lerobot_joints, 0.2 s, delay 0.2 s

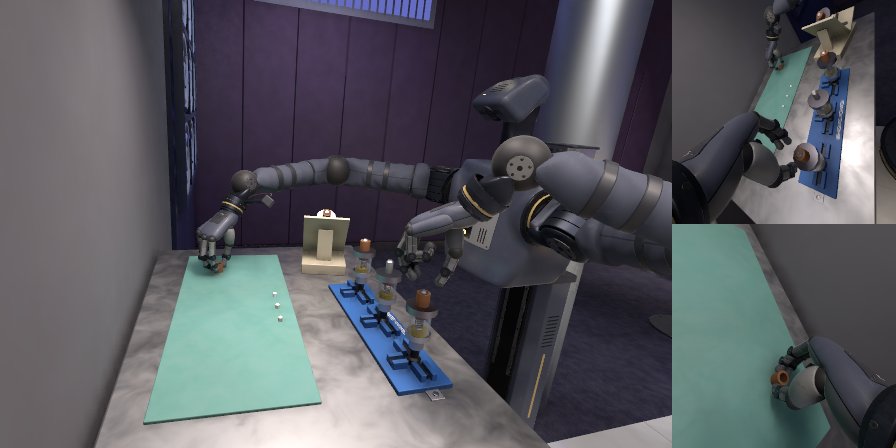R joints 92 36 -99 59 107 -49 -19, 715 -224 887, 0 0 -100, 79 61 0, 15, tips 15 30 124, 23 60 125, 6 60 126, -10 40 64, -21 39 58. L joints 133 77 -110 121 114 -66 -7, 421 251 1041, 0 -1 -100, -62 78 -1, 27, tips 15 -26 124, 24 -68 125, 6 -68 125, -10 -41 64, -22 -40 57. Torso joints 600. Base. Camera 777 749 1281, -35 -90 -27, -94 34 8
{"right_j1.pos": 92.4, "right_j2.pos": 35.7, "right_j3.pos": -98.8, "right_j4.pos": 59.2, "right_j5.pos": 106.8, "right_j6.pos": -49.1, "right_j7.pos": -19.0, "right_grip.pos": 16, "right_thumb_x.pos": 15.3, "right_thumb_y.pos": 30.0, "right_thumb_z.pos": 124.1, "right_index_x.pos": 23.3, "right_index_y.pos": 60.4, "right_index_z.pos": 125.3, "right_middle_x.pos": 6.4, "right_middle_y.pos": 60.5, "right_middle_z.pos": 125.6, "right_ring_x.pos": -10.0, "right_ring_y.pos": 40.0, "right_ring_z.pos": 64.0, "right_little_x.pos": -21.2, "right_little_y.pos": 39.3, "right_little_z.pos": 58.0, "left_j1.pos": 132.6, "left_j2.pos": 77.2, "left_j3.pos": -110.2, "left_j4.pos": 121.5, "left_j5.pos": 113.8, "left_j6.pos": -66.3, "left_j7.pos": -7.1, "left_grip.pos": 28, "left_thumb_x.pos": 15.3, "left_thumb_y.pos": -25.9, "left_thumb_z.pos": 124.4, "left_index_x.pos": 23.9, "left_index_y.pos": -68.1, "left_index_z.pos": 125.3, "left_middle_x.pos": 6.3, "left_middle_y.pos": -68.1, "left_middle_z.pos": 125.1, "left_ring_x.pos": -10.3, "left_ring_y.pos": -41.2, "left_ring_z.pos": 63.5, "left_little_x.pos": -21.8, "left_little_y.pos": -39.6, "left_little_z.pos": 57.3, "t1.pos": 599.9, "forward.pos": 0.0, "left.pos": 0.0, "turn_left.pos": 0.0}

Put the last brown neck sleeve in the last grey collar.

{"right_j1.pos": 98.6, "right_j2.pos": 38.3, "right_j3.pos": -102.5, "right_j4.pos": 71.4, "right_j5.pos": 104.3, "right_j6.pos": -48.7, "right_j7.pos": -9.3, "right_grip.pos": 0, "right_thumb_x.pos": 15.9, "right_thumb_y.pos": 40.8, "right_thumb_z.pos": 120.6, "right_index_x.pos": 22.3, "right_index_y.pos": 54.2, "right_index_z.pos": 123.5, "right_middle_x.pos": 6.4, "right_middle_y.pos": 53.3, "right_middle_z.pos": 122.5, "right_ring_x.pos": -9.9, "right_ring_y.pos": 40.0, "right_ring_z.pos": 59.9, "right_little_x.pos": -20.1, "right_little_y.pos": 39.3, "right_little_z.pos": 54.6, "left_j1.pos": 136.3, "left_j2.pos": 76.4, "left_j3.pos": -110.4, "left_j4.pos": 112.1, "left_j5.pos": 115.5, "left_j6.pos": -71.9, "left_j7.pos": -8.8, "left_grip.pos": 29, "left_thumb_x.pos": 15.4, "left_thumb_y.pos": -26.0, "left_thumb_z.pos": 124.4, "left_index_x.pos": 24.3, "left_index_y.pos": -68.0, "left_index_z.pos": 125.3, "left_middle_x.pos": 6.2, "left_middle_y.pos": -67.7, "left_middle_z.pos": 125.0, "left_ring_x.pos": -10.3, "left_ring_y.pos": -40.2, "left_ring_z.pos": 65.5, "left_little_x.pos": -21.5, "left_little_y.pos": -39.3, "left_little_z.pos": 58.5, "t1.pos": 599.8, "forward.pos": 0.0, "left.pos": 0.0, "turn_left.pos": 0.0}
